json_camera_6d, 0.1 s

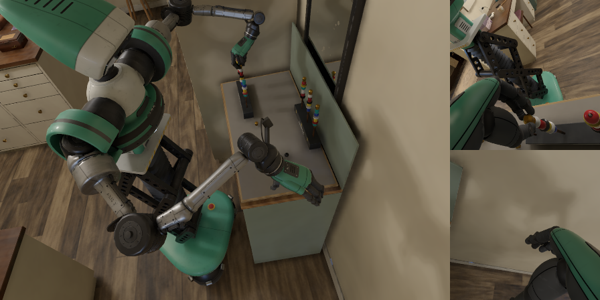R 193 109 783, 14 60 78, 96 10 -25, 96, tips 15 -12 123, 21 106 124, 4 106 125, -13 107 122, -28 104 102. L 73 -403 1343, 14 61 78, 86 -46 20, 9, tips 15 -35 125, 24 -58 125, 5 -59 125, -10 -43 56, -22 -42 51. Base. Camera 1865, -14 -60 -78
{"right": {"position": [0.193, 0.109, 0.783], "rotation": [0.229, -0.791, 0.567, 0.963, 0.099, -0.252], "gripper": 0.096, "thumb": [0.015, -0.012, 0.123], "index": [0.021, 0.106, 0.124], "middle": [0.004, 0.106, 0.125], "ring": [-0.013, 0.107, 0.122], "little": [-0.028, 0.104, 0.102]}, "left": {"position": [0.073, -0.403, 1.343], "rotation": [-0.485, -0.647, 0.588, 0.863, -0.462, 0.204], "gripper": 0.009, "thumb": [0.015, -0.035, 0.125], "index": [0.024, -0.058, 0.125], "middle": [0.005, -0.059, 0.125], "ring": [-0.010, -0.043, 0.056], "little": [-0.022, -0.042, 0.051]}, "base": [0.000, 0.000, 0.000]}

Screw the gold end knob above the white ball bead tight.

{"right": {"position": [0.193, 0.109, 0.783], "rotation": [0.229, -0.791, 0.567, 0.963, 0.098, -0.252], "gripper": 0.096, "thumb": [0.015, -0.012, 0.123], "index": [0.021, 0.106, 0.124], "middle": [0.004, 0.106, 0.125], "ring": [-0.013, 0.107, 0.122], "little": [-0.028, 0.104, 0.102]}, "left": {"position": [0.072, -0.403, 1.344], "rotation": [-0.773, -0.426, 0.471, 0.619, -0.670, 0.410], "gripper": 0.011, "thumb": [0.015, -0.034, 0.124], "index": [0.024, -0.059, 0.125], "middle": [0.005, -0.060, 0.125], "ring": [-0.010, -0.041, 0.056], "little": [-0.021, -0.041, 0.052]}, "base": [0.000, 0.000, 0.000]}
